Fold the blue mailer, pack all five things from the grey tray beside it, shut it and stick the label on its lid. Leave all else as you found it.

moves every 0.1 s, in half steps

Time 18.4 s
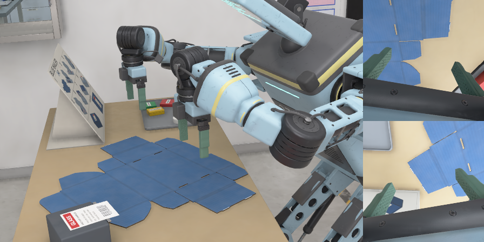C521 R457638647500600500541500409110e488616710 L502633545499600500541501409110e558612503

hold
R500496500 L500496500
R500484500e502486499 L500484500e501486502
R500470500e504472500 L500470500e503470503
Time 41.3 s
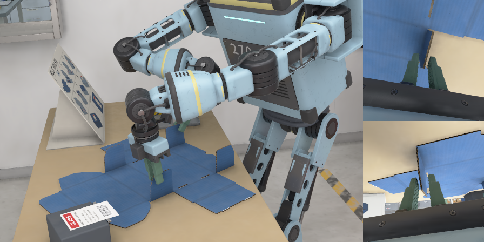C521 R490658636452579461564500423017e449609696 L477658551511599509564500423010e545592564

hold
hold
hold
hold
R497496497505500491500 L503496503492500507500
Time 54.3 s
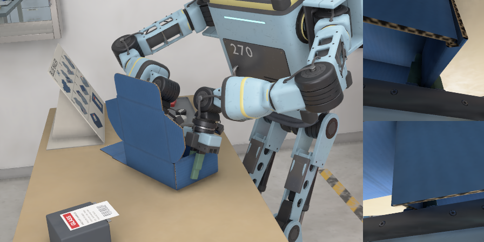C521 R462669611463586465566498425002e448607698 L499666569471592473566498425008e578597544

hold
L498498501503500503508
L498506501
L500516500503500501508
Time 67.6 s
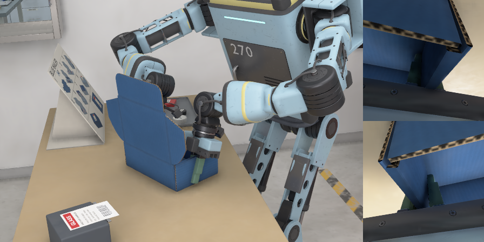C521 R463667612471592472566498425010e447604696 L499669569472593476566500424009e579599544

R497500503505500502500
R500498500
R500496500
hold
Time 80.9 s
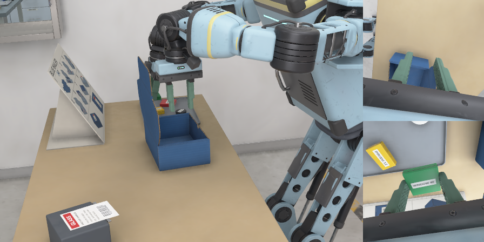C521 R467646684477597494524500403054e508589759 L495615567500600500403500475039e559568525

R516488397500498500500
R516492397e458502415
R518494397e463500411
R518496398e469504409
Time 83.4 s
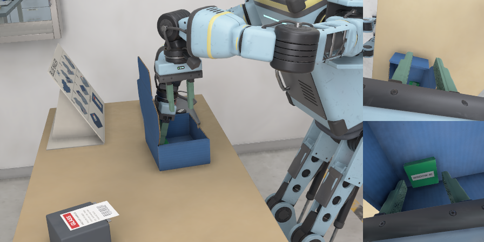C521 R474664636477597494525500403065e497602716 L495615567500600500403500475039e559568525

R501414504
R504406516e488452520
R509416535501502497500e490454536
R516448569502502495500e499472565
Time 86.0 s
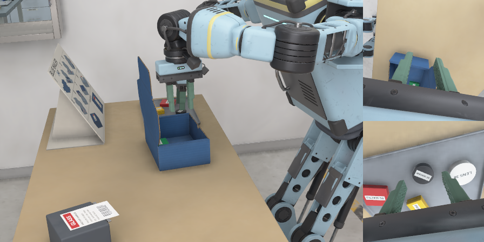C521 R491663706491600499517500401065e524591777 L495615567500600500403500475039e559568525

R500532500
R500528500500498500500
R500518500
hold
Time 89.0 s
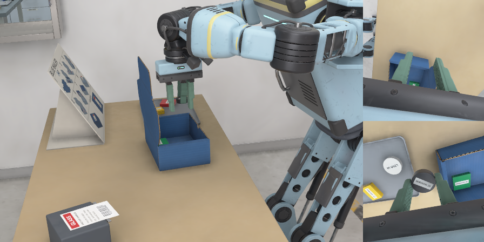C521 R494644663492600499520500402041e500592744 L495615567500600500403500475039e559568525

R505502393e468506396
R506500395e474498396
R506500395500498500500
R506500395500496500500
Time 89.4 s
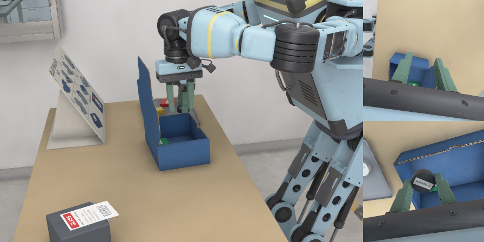C521 R495644640492600499522500403041e495592722 L495615567500600500403500475039e559568525

R508500394
R506500395498498501500
R506502395498496501500
R504510402
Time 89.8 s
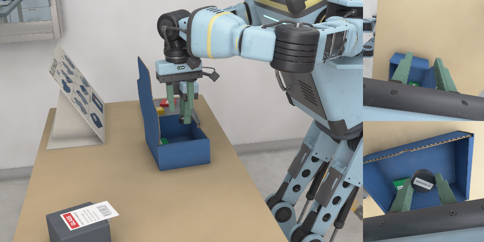C521 R497644620492600498524500403041e496593699 L495615567500600500403500475039e559568525

R503534430e517508433
R498562462
R493574488
R493576498
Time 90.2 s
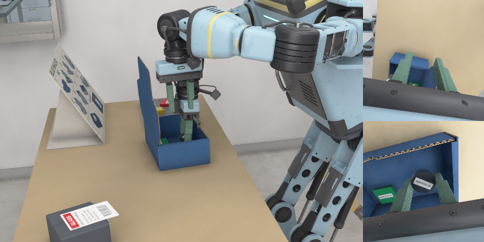C521 R497657610492600498525500403041e500598689 L495615567500600500403500475039e559568525

R496570500
R497558499
R498544501
R501534502
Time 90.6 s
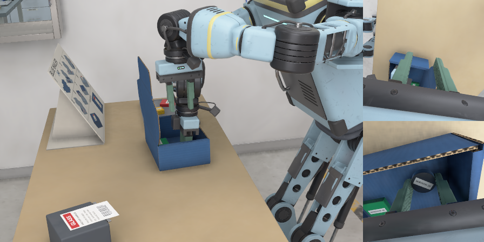C521 R496668610492600498525500403041e502604688 L495615567500600500403500475039e559568525

R500518500
R500506500500498500514
R500500500500498500510
R500500500500500500500e497492499
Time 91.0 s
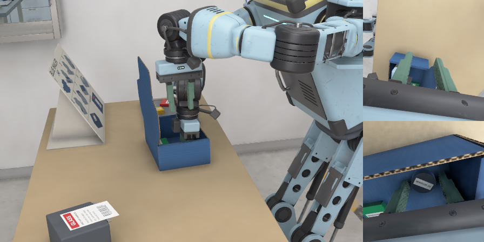C521 R496670610492600498526500403054e502606688 L495615567500600500403500475039e559568525

hold
hold
hold
R500482500
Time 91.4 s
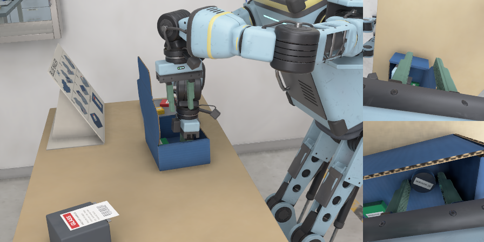C521 R496670610492600498525500403051e502605688 L495615567500600500403500475039e559568525

R500460500
R500434500
R499420503
R498410507500496500500
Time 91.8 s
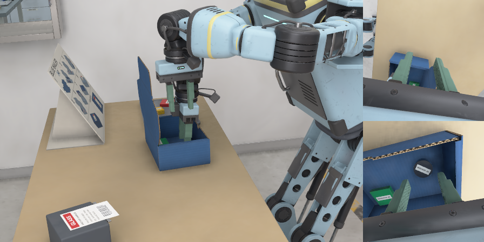C521 R496655610492600497526500403051e500599689 L495615567500600500403500475039e559568525

R497414520500492500505e482452520
R494440552502480499500
R492472583502468499504
R489494599500460500500
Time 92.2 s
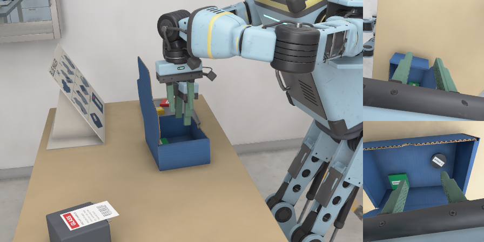C521 R495644623492600496542500409060e496592700 L495615567500600500403500475039e559568525

R490498601500458500504
R492500600501458497500
R492500600501460497504e505488606
R491500602502460499500
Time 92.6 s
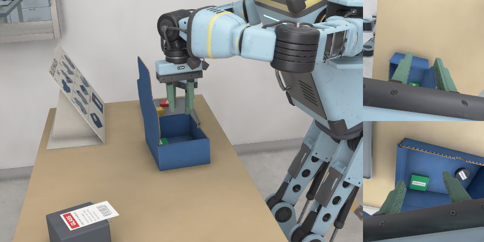C521 R492644645494600494568500427068e495591723 L495615567500600500403500475039e559568525

R489500603502458499503
R490504601502460499500
R489506599500460500504
R490518596500460500500
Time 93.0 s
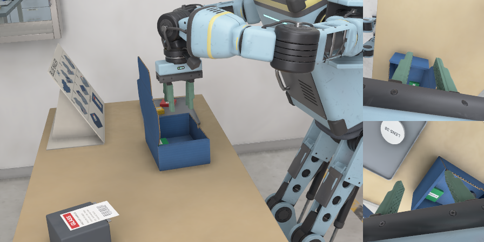C521 R490645666495600492587500451075e500589745 L495615567500600500403500475039e559568525

R493534591500462500500
R493550582502468499500e540502568
R494556567502474499503
R495548547500480500500
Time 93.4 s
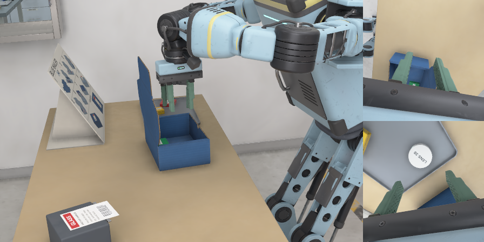C521 R488656683497600492596500472078e509590761 L495615567500600500403500475039e559568525

R497534531500486500500
R498518516
hold
R500500500
hold
R502502499
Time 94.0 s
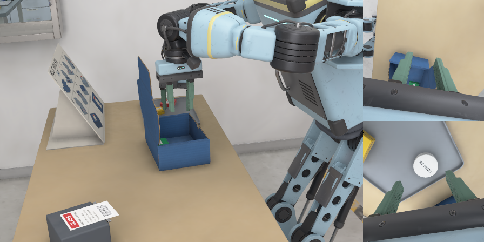C521 R488659685498600492597500476078e511591764 L495615567500600500403500475039e559568525

R506516500
R510532498
R508538499
R504536499
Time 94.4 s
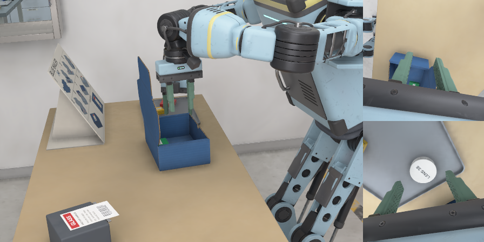C521 R489664685498600492597500476078e512594763 L495615567500600500403500475039e559568525

R502534499500498500500
R500528500
R500516500
hold
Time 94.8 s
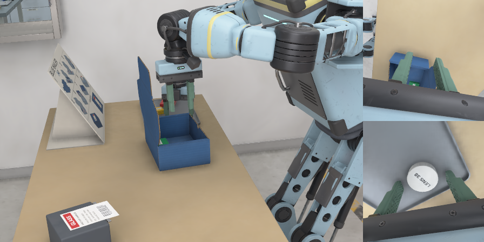C521 R490670685498600492597500477078e512597762 L495615567500600500403500475039e559568525

hold
R501500502500500500494
hold
R500500500500500500494
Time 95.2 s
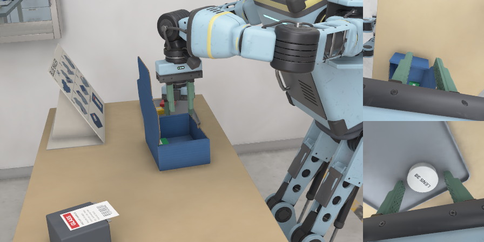C521 R490670685498600492597500477072e512597762 L495615567500600500403500475039e559568525

hold
R500500500500500500494
R500500500
R500500500500500500494
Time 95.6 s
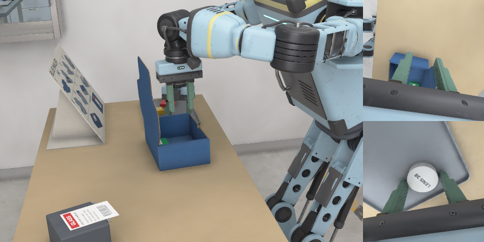C521 R490670685498600492597500477059e512597762 L495615567500600500403500475039e559568525

hold
R500500500500500500494
hold
R500500500500500500494
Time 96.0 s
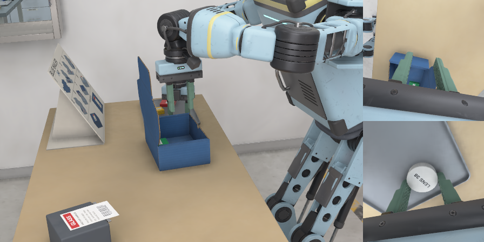C521 R490670685498600492597500477049e512597762 L495615567500600500403500475039e559568525

hold
R500500500500500500494
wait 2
R500476500
R499450498500502500500
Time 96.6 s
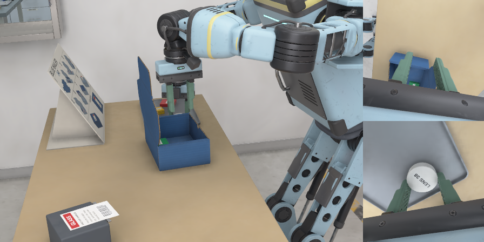C521 R489667685498600492597500477048e512596763 L495615567500600500403500475039e559568525

R500426494500506500500e493466503
R500414485500510500500
R500412466500522500500
R500426444499536498500
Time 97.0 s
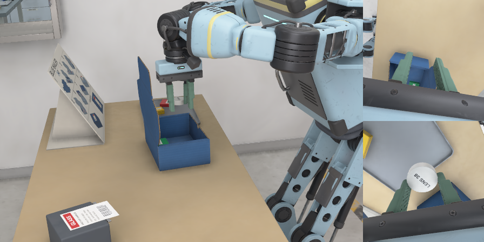C521 R490651682497600491595500468048e509589762 L495615567500600500403500475039e559568525

R500452429501548497500
R500476423500554500500
R499490421501554502500e461502421
R499496421500554500500
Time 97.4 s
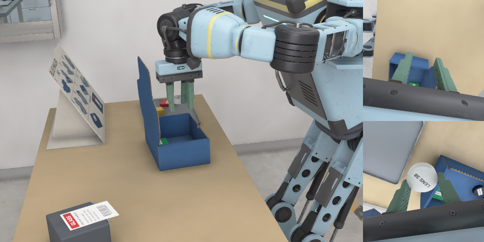C521 R490644663494600494573500431048e501589746 L495615567500600500403500475039e559568525

R501500420498556501500
R501502420498556501500
R499504421500556500500
R499510425500552500500
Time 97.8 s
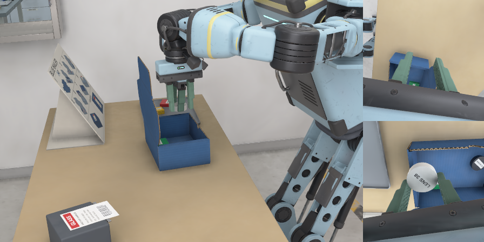C521 R490645646493600497538500408048e496592728 L495615567500600500403500475039e559568525

R498536445501536502500
R497562469499520503500e504528466
R496576489498508501500e508532488
R495574498e509532496
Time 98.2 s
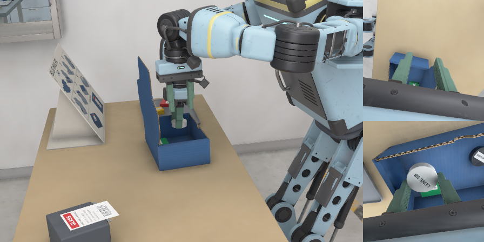C521 R489658640492600498525500403048e496597719 L495615567500600500403500475039e559568525

R496568500
R497556499
R498542501
R500532500
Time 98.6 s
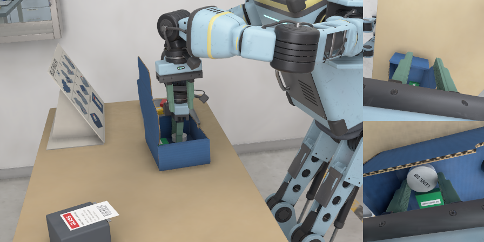C521 R489668640492600498526500403048e498603718 L495615567500600500403500475039e559568525

R500518500
R500506500500500500514
R500500500500500500511
hold
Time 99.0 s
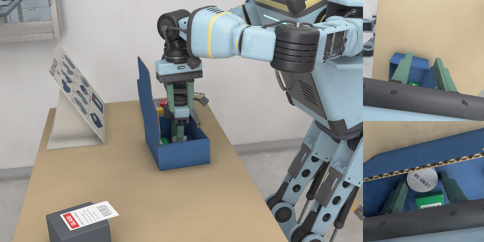C521 R489670640492600498526500403059e498605718 L495615567500600500403500475039e559568525

hold
hold
hold
R500480500
R500458500
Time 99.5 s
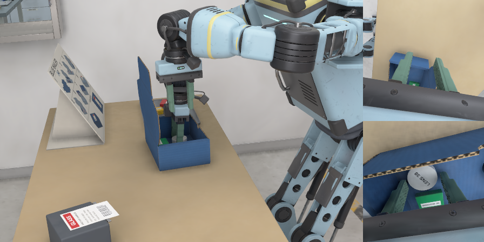C521 R489669640492600498526500403059e498604718 L495615567500600500403500475039e559568525

R498436501
R499422503e487458505
R498410507e487450510
R495414519e490454519
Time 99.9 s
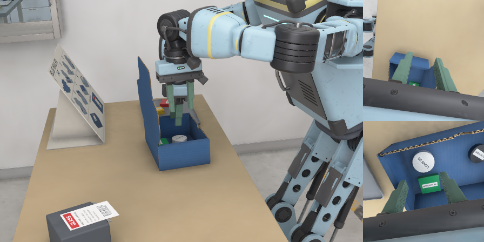C521 R488650641491600497526500403059e495596720 L495615567500600500403500475039e559568525

R485440549500498500500
R477472578
R471492595500496500500
R471500597501494497500
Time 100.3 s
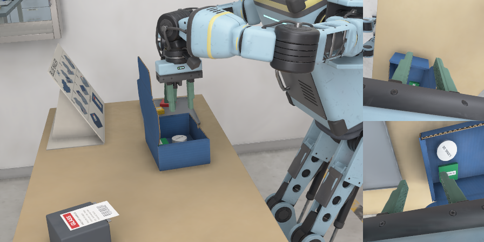C521 R484644655491600497528500404059e497591734 L495615567500600500403500475039e559568525

R471506597501494497500
R471512595500496500500e533490584
R471520597500496500500e535490579
R473524594500494500500
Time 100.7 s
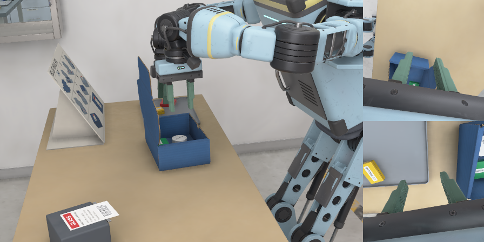C521 R477648679492600497532500405059e504590752 L495615567500600500403500475039e559568525

R474530592
R471532591500496500503
R473534590502496499500
R474532587501496502500
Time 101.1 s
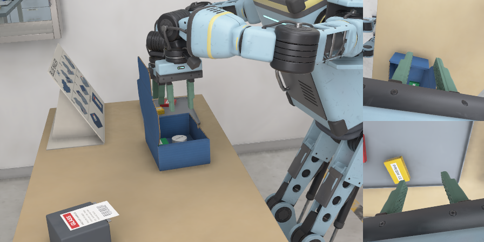C521 R471654696492600497535500406062e512590765 L495615567500600500403500475039e559568525

R477528573501496502500
R482522559
R487514539500498500500e515492516
R492508524
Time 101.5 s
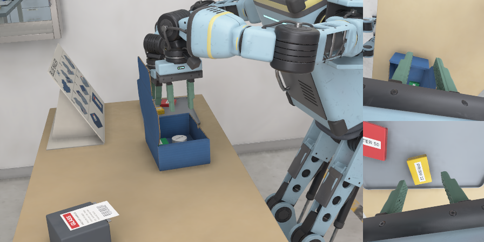C521 R467659709492600497537500407062e518590772 L495615567500600500403500475039e559568525

hold
R499502503
hold
hold
R500518500
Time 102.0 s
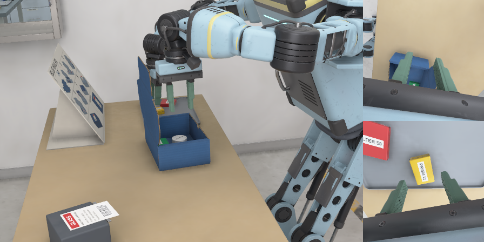C521 R466659710492600497537500407062e518589772 L495615567500600500403500475039e559568525

R500534500
R500540500
R500536500
R502532499
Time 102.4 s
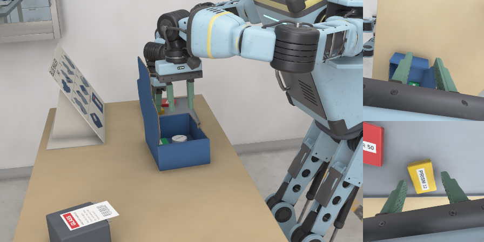C521 R467667710492600497537500407062e518592771 L495615567500600500403500475039e559568525

R502528499
R500516500
hold
hold
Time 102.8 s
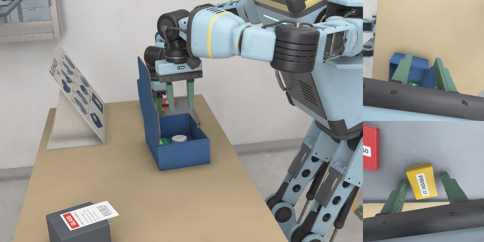C521 R467670710492600497537500407062e518594770 L495615567500600500403500475039e559568525

R500500500500500500494
hold
R500500500500500500494
hold
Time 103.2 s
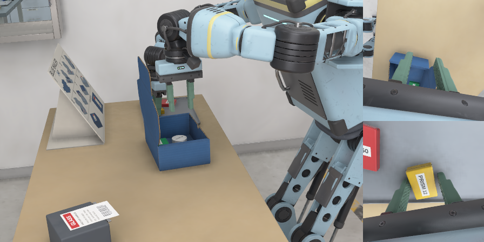C521 R467670710492600497537500407050e518594770 L495615567500600500403500475039e559568525

R500500500500500500494
hold
R500500500500500500494
hold
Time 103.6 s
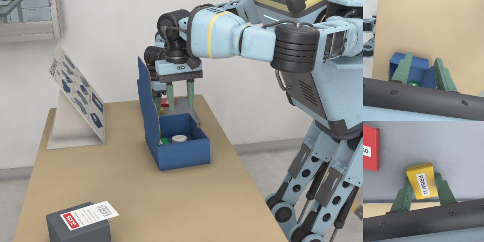C521 R467670710492600497537500407040e518594770 L495615567500600500403500475039e559568525

R500500500500500500494
hold
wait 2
R500474500
R501448497
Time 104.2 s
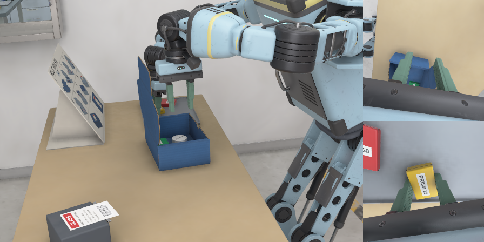C521 R467669710492600497537500407039e518593771 L495615567500600500403500475039e559568525

R506426483
R511422461500502500500e483472489
R519434433
R525454411502504499500
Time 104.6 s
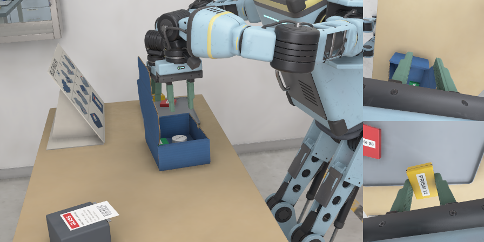C521 R469653702491600497536500407039e515588769 L495615567500600500403500475039e559568525

R528466401
R528468401499504498500
R529472398497504499500
R531478398500504500500e456500425
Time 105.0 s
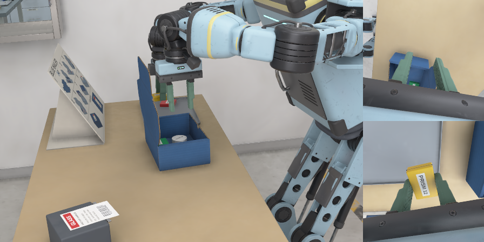C521 R475647684492600497533500406039e506589756 L495615567500600500403500475039e559568525

R530486396500504500500e457500418
R530492396500504500500e463504411
R528498397500504500500e468508407
R528500397498504501500e474508405
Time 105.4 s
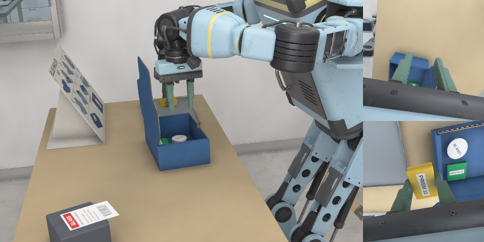C521 R482644658492600498530500405039e497590737 L495615567500600500403500475039e559568525

R530502396498504501500e479510403
R530498396498504501500e486506398
R530500396500504500500e494504397
R528506401500504500500e500506401
